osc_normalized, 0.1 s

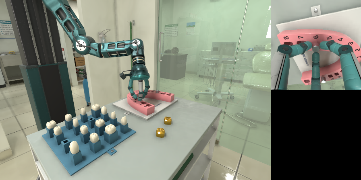R 490 166 64, -1 0 -100, -69 72 1, 21, tips 0 -19 152, 16 9 152, -16 10 152. Base. Camera 875 -359 321, -58 75 -32, 79 61 -2

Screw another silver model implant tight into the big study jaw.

[-0.004, -0.004, -0.005, -0.003, 0.000, 0.342, 0.70, 0.000, 0.000, 0.000, 0.000, 0.000, 0.000, 0.000, 0.000, 0.000, 0.000, 0.000, 0.000]
